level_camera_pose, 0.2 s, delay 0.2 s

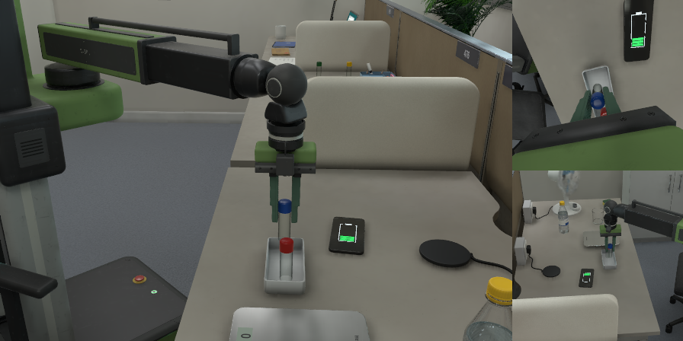R 52 462 908, 0 100 0, 100 0 -7, 25. Camera 569, 0 38 93, 100 1 0
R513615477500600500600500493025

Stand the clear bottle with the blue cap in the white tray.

R513620477500600500600500493019
